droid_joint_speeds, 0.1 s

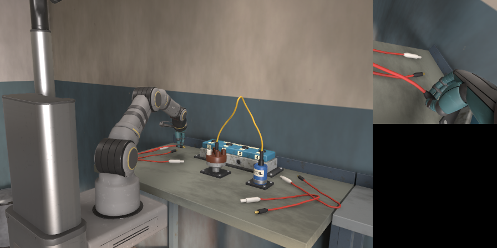R joints -24 49 -4 64 19 28 -17, 638 259 61, 3 7 -100, 89 44 6, 8, tips 13 31 103, 17 52 104, 4 52 105. Torso joints 518. Base. Camera -480 -706 463, 76 62 -19, 64 -77 1

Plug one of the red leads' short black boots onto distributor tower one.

[-0.17, 0.08, -0.37, -0.14, 0.06, 0.03, 0.80, 1.00, 0.000, 0.000, 0.000, 0.000, 0.000, 0.000, 0.000, 0.000, 0.000, 0.000, 0.000, 0.000, 0.00]
